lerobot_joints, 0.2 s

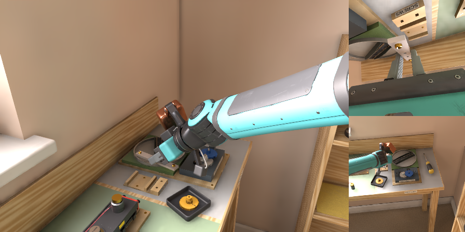R joints 38 -3 124 51 23 -66, 620 -349 81, 71 -17 -68, 23 97 0, 19. Camera 338 214 494, 34 -84 -42, -93 -37 -1
{"j1.pos": 37.9, "j2.pos": -3.4, "j3.pos": 123.9, "j4.pos": 51.1, "j5.pos": 23.1, "j6.pos": -66.0, "grip.pos": 17}

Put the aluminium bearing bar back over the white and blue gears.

{"j1.pos": 37.1, "j2.pos": -5.1, "j3.pos": 124.5, "j4.pos": 31.1, "j5.pos": 16.2, "j6.pos": -37.8, "grip.pos": 0}
